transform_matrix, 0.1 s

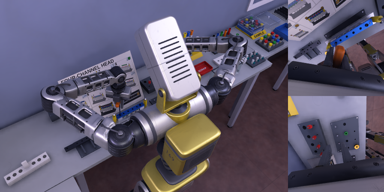R 407 -288 172, 0 0 -100, -100 -3 0, 27. L 349 69 192, 0 0 -100, -69 -73 1, 15. Base. Camera -383 428 1216, 54 -37 -76, -53 -84 3
right matrix: 0.033 -0.999 -0.002 0.407 -0.999 -0.033 0.002 -0.288 -0.002 0.002 -1.000 0.172; gripper: 0.027
left matrix: 0.728 -0.686 -0.004 0.349 -0.686 -0.728 -0.003 0.069 -0.001 0.005 -1.000 0.192; gripper: 0.015
base: 0.000 0.000 0.000

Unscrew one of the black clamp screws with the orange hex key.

right matrix: 0.033 -0.999 -0.003 0.407 -0.999 -0.033 0.002 -0.288 -0.002 0.003 -1.000 0.172
left matrix: 0.966 -0.257 -0.003 0.349 -0.257 -0.966 -0.001 0.070 -0.002 0.001 -1.000 0.191; gripper: 0.000
